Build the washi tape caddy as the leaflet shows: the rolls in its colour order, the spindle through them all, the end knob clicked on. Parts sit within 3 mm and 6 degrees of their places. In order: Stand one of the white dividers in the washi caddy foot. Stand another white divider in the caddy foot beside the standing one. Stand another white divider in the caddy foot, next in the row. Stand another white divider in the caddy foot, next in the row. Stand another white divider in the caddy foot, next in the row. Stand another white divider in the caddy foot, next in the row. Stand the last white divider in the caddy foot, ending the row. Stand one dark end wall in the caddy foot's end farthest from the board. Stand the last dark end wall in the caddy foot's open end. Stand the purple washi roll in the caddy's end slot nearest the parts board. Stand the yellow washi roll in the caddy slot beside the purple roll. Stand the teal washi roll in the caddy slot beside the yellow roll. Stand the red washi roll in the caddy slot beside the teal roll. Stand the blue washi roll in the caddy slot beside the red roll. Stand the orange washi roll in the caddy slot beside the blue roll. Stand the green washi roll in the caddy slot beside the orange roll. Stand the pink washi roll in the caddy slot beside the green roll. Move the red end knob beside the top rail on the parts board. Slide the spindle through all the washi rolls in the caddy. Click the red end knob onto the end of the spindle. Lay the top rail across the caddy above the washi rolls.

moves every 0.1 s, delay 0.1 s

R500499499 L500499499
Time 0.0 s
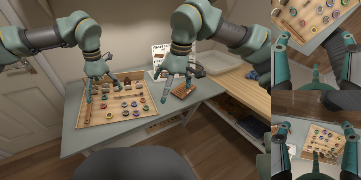C544 R533572332500600500400500495142t500418647i571541647m429541647e598533314 L460580338500600500600500505142t500582647i571459647m429459647e398529306 E497543

R500496499 L500496499
R500489499e499491501 L500489499e501492501
R500482498e499483501 L500482499e501484501
R499477498e499479501 L500477498e501479501
R500481498e499483501 L500481498e501482501
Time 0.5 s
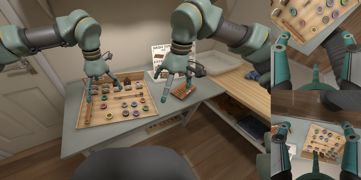C544 R533571332500600500400500495142t500418647i571541647m429541647e598533313 L460580338500600500600500505142t500582647i571459647m429459647e398528306 E497543

hold
R500495499
hold
hold
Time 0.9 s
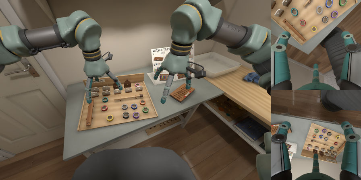C544 R533572332500600500400500495142t500418647i571541647m429541647e598534314 L460580338500600500600500505142t500582647i571459647m429459647e398529306 E497543

hold
hold
B501499500
B504495499
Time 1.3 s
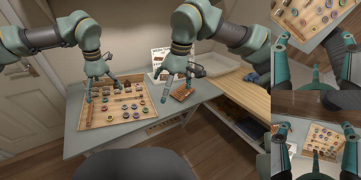C544 R533572332500600500400500495142t500418647i571541647m429541647e598533314 L460580338500600500600500506142t500582647i571459647m429459647e398528306 E497543

B509488497
B514480495
B519473494
B524467492
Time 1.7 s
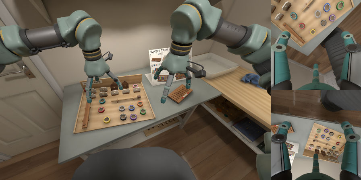C543 R534572332500600500400500495142t500418647i571541647m429541647e598533314 L461580339501600500600499506142t500582647i571459647m429459647e399529306 E497543

B529461491
B532456490
B535452489
B538448488
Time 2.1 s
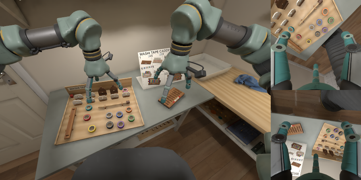C544 R533572332500600500400500495142t500418647i571541647m429541647e595533312 L461580338500600500600500505142t500582647i571459647m429459647e396529304 E497543

B540445487
B541443486
B541442486
B541442487
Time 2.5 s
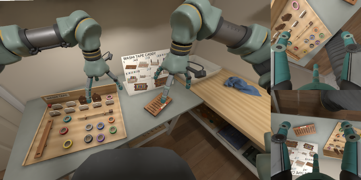C544 R533572332500600500400500495142t500418647i571541647m429541647e594533312 L461580338500600500600500505142t500582647i571459647m429459647e395529303 E497543

B541444487
B540446487
B537449488
B534453489
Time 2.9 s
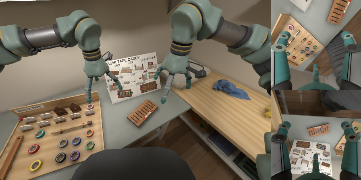C544 R533572331500600500400500495142t500418647i571541647m429541647e594533311 L460580338500600500600500506142t500582647i571459647m429459647e395528303 E497543

B531457490
B527462491
B523469492
B518476494
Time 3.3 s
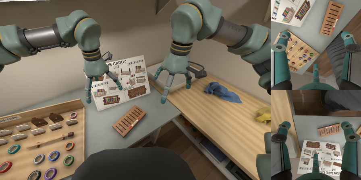C544 R533572331500600500400500495142t500418647i571541647m429541647e595533312 L460580337500600500600500506142t500582647i571459647m429459647e395528303 E497543

B513482496
B508489498
hold
hold
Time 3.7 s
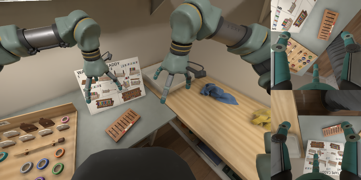C544 R533572331500600500400500495142t500418647i571541647m429541647e596533313 L460580337500600500600500506142t500582647i571459647m429459647e397528305 E497543

L498499498
hold
hold
hold
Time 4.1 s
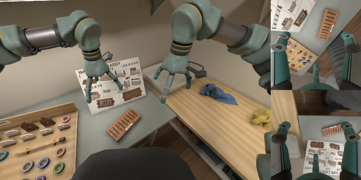C544 R533572332500600500400500495142t500418647i571541647m429541647e598533314 L461580338500600500600500505142t500582647i571459647m429459647e399528306 E497543

hold
hold
hold
E504501
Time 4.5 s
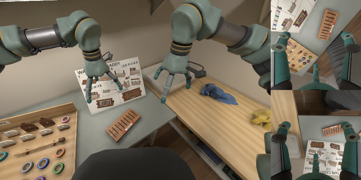C544 R533572332500600500400500495142t500418647i571541647m429541647e598533313 L460580338500600500600500505142t500582647i571459647m429459647e398529306 E497543

R500499499 E523504
E554510
E588516
E613521
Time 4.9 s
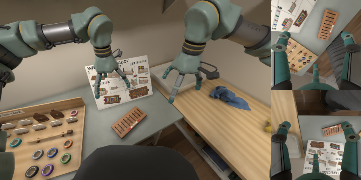C545 R546571327500600500400500507142t500418647i571541647m429541647e607533301 L474579342500600500600500493142t500582647i571459647m429459647e409528318 E504545

E624523
E617521
E594517
E558511
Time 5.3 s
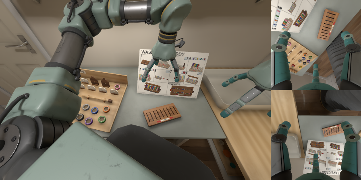C550 R586570293500600500416500554142t500418647i571541647m429541647e628531241 L531578341500600500584500446142t500582647i571459647m429459647e462526352 E533550

hold
hold
hold
hold
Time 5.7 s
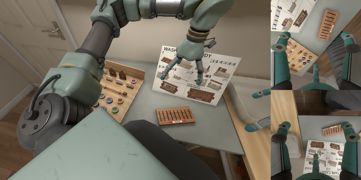C552 R594569280500600500425500566142t500418647i571541647m429541647e628531222 L546577336500600500575500434142t500582647i571459647m429459647e480526356 E542552

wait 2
L496501501500496500500t500496500i496502500m504502500
L493504503500492500500t500488500i489506500m511506500
L490507505500487500500t500488500i490506500m510506500
L489508506500485500500t500490500i491506500m509506500
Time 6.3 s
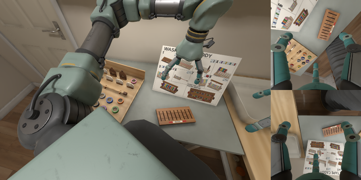C552 R594569280500600500425500566142t500418647i571541647m429541647e628531222 L545578336500600500578500438131t500574647i564463647m436463647e479526357 E542552

L487509507500483500500t500494500i491506500m509506500
L486509507499481500500t500495500i490505500m510505500
L484511508499479500500t500495500i490505500m510505500
L483512509499477500500t500494500i490505500m510505500
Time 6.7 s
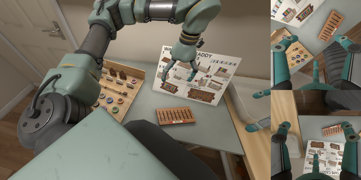C552 R594569280500600500425500566142t500418647i571541647m429541647e628531222 L542581339500600499589500454108t500565647i552470647m448470647e475529358 E542552

L481514511500474500500t500493500i490506500m510506500
L478515512500471499500t500492500i490506500m510506500
L476517513500468499500t500491500i490506500m510506500
L475518514499467499500t500491500i490506500m510506500
